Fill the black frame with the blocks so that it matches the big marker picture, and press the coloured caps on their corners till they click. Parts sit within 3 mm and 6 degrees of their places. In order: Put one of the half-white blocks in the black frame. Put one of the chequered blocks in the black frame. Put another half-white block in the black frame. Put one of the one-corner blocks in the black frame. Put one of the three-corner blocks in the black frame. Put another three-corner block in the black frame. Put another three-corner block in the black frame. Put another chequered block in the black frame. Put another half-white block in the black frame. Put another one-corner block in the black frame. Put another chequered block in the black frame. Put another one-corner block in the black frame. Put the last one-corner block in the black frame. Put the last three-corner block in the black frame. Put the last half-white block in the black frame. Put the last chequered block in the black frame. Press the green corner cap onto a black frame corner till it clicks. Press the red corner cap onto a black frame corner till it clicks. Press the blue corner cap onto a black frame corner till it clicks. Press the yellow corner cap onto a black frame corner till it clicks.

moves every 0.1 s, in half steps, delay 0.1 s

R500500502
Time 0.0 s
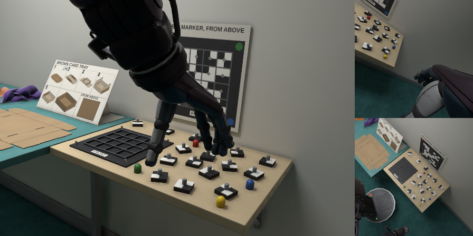C516 R498541347500600500582500557080t513490603i518589604m503590605r489590602l476588586e444453298

hold
Ri501500500r500491501l500498501
Rm501500500r500464495l502480506
Ri502500500m502500500r502446473l505455497
Rr502456456l506448473
Rl504466460
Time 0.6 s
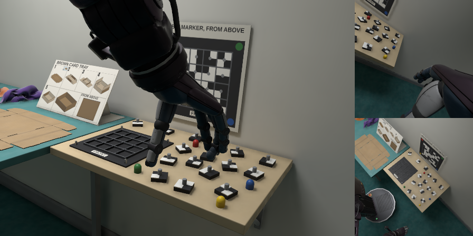C516 R498541347500600500582500557080t513490603i519589604m504590605r489554597l478567591e444453298

hold
Rl500500487
Rr500500498l501500498
Rr500500498l500500498 B501499503
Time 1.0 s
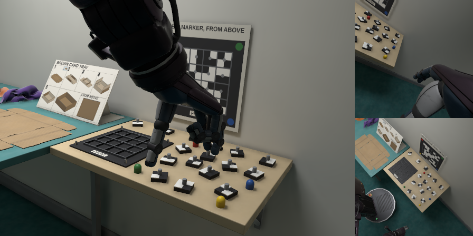C516 R498541347500600500582500557080t513489603i520589604m505590605r491533559l482533552e444453298

B503497512
Rr500500498 B506495525
Rr500500498 B509493538
B513490549
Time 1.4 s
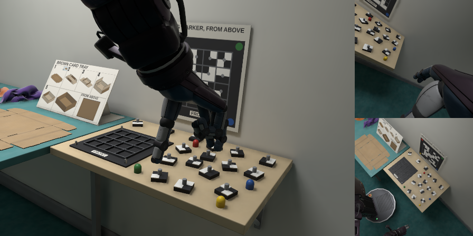C516 R500540351500600500580500560080t513489603i520589604m505590605r491533557l482533551e449453300

B516488559
B517486566
B518485572
B520484578
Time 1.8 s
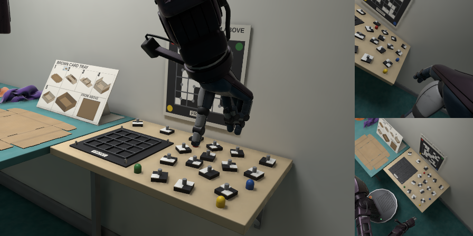C516 R514541371500600500569500572080t513489603i520589604m505590605r491533556l482533550e470453313

B521485579
B521485580
B521484579
B519485574
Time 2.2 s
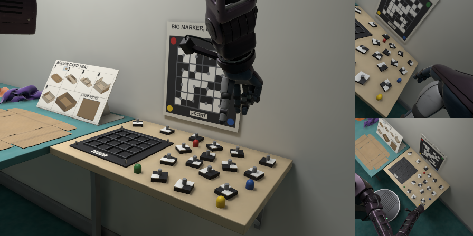C516 R525541403500600500551500586080t513489603i520589604m505590605r491533556l482533550e496453336

B517487566
B515488559
B513490550
B510492539
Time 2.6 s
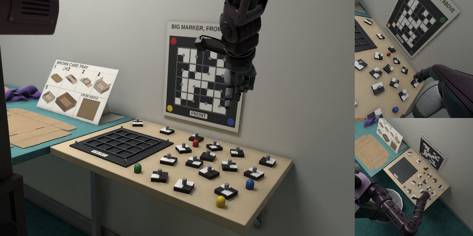C516 R529541432500600500533500595080t513489603i520589604m505590605r491533556l482533550e514453361

B507494527
R496498499 B504497514
hold
hold
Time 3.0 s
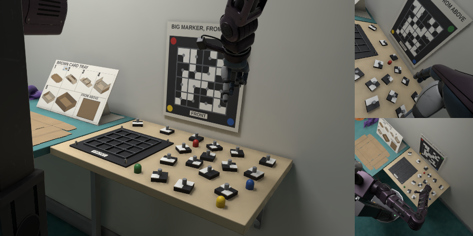C516 R529541445500600500524500597080t513489603i520589604m505590605r491533556l482533550e520453372

hold
hold
hold
hold
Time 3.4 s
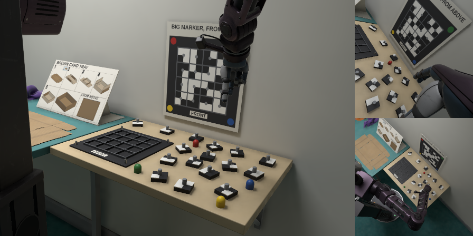C516 R529541445500600500524500597080t513489603i520589604m505590605r491533556l482533550e520453372

hold
hold
R498502501
R498512501e500512500
R498526501e500526500
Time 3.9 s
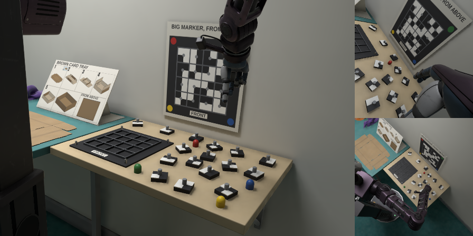C516 R529541445500600500524500597080t513489603i520589604m505590605r491533556l482533550e520453372

R498538501e500538500
R498548501e502548500
R498554501e504552501
R500544502e501544502
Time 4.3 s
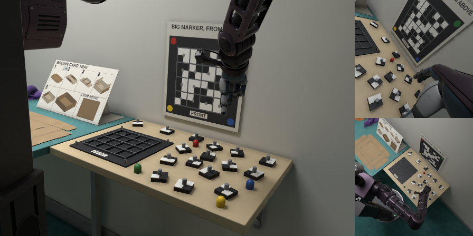C516 R529550445500600500524500597080t513489603i520589604m505590605r491533556l482533550e520460372

R498542501e500542502
R498542501e500544500
R498542501e500542500
R498542500e500542500
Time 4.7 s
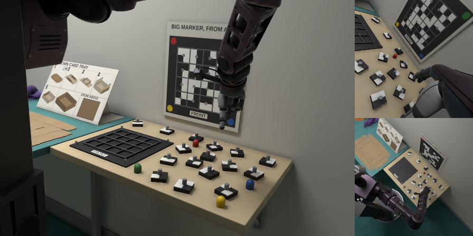C516 R529559445500600500524500597080t513489603i520589604m505590605r491533556l482533550e521470372

R498542501e500540500
R498544501e500544502
R498546501e500546502
R498546501e500548500
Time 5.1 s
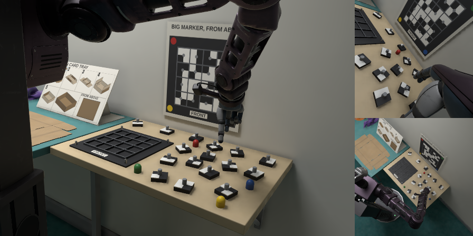C516 R529568445500600500524500597080t513489603i520589604m505590605r491533556l482533550e521479372

R498546501e500546500
R498544501e500544500
R498536500e498536500
R498522500e498522500
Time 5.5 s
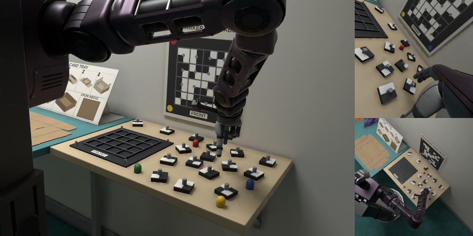C516 R529578445500600500524500597080t513489603i520589604m505590605r491533556l482533550e521489372

R498508501
hold
hold
hold
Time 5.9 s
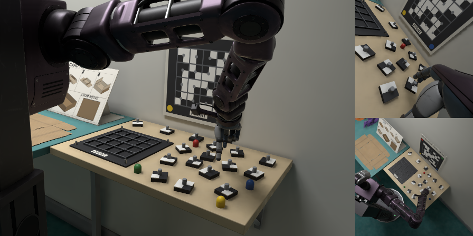C516 R529579445500600500524500597080t513489603i520589604m505590605r491533556l482533550e520491372

hold
R500500500
R502502500499498498500
R508504500495496495500e501506502
R513506499492494492500e502510500
R516506496490492491500e502512500
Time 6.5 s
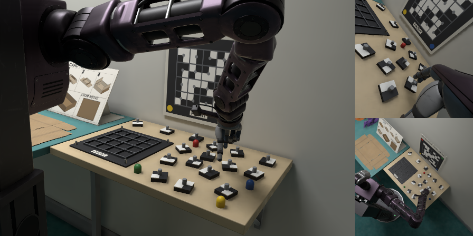C516 R530580445502600498523502597080t513489603i520589604m505590605r491533556l482533550e521492372

R518508494486488490500e504512501
R518510494482484489500e507514506
R516510494482480491500e506514508
R510508494481474495500e506518508
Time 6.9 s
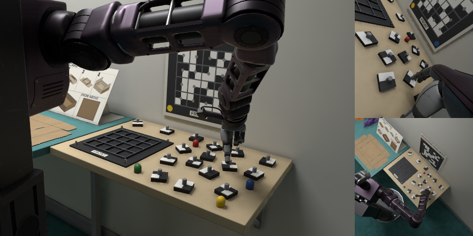C516 R534581443508599490515509598080t513489603i520589604m505590605r491533556l482533550e521494373

R503506495480468499500e507520506
R494504499481462503500
R487502503485458509500e508518510
R482496508491454512500e506520508
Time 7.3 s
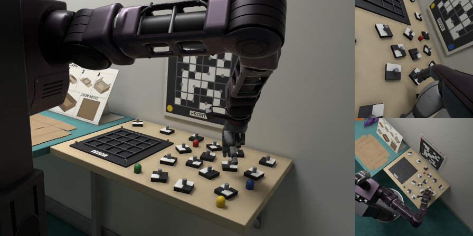C516 R535583442513597478494522597080t513489603i520589604m505590605r491533556l482533550e523498375

R476490515498452516500e506520508
R473484518504452516500
R472482522510452517500
R473478524515454516500
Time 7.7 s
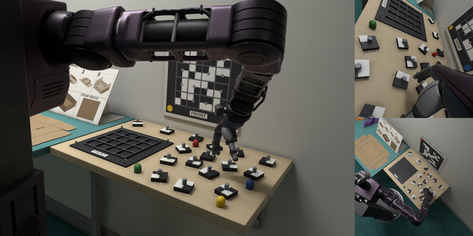C516 R531581444510597480460522589080t513489603i520589604m505590605r491533556l482533550e524501377

R475478525517460515500
R478478523517466513500
R481480520516474510500
R486484515513482507500
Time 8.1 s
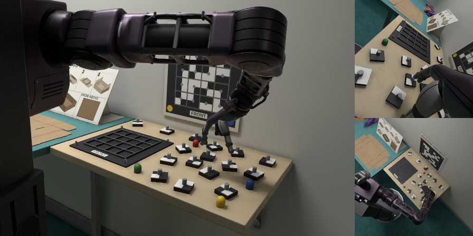C516 R526577449504600494434507575080t513489603i520589604m505590605r491533556l482533550e525504378

R491490510507490504500
hold
R498500501
R498500500500500500500
